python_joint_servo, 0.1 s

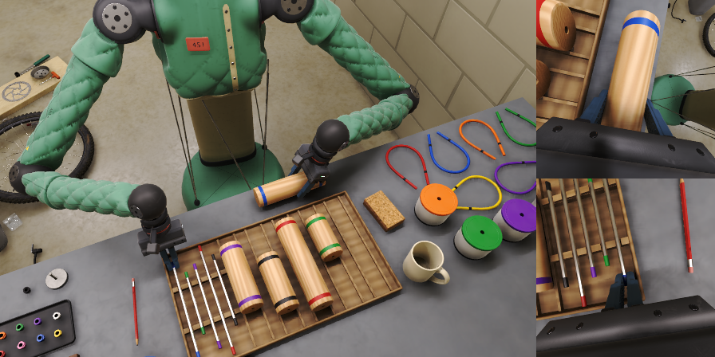R joints 37 45 -41 124 -136 95 44, 701 -215 877, 42 7 -91, 16 -99 0, 7. L joints 21 46 -27 137 -110 93 -20, 529 168 878, 7 -45 -89, -99 -17 1, 60. Torso joints 648. Camera 1159 -36 1915, -54 10 -84, 21 98 -1
right.servo_j([0.639, 0.783, -0.714, 2.171, -2.382, 1.661, 0.765])
right.gripper.move(0.007)
left.servo_j([0.361, 0.808, -0.475, 2.383, -1.920, 1.623, -0.351])
left.gripper.move(0.060)
torso.move(0.648)

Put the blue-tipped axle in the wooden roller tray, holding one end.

right.servo_j([0.634, 0.784, -0.716, 2.171, -2.389, 1.653, 0.764])
right.gripper.move(0.000)
left.servo_j([0.360, 0.808, -0.475, 2.383, -1.921, 1.623, -0.351])
left.gripper.move(0.050)
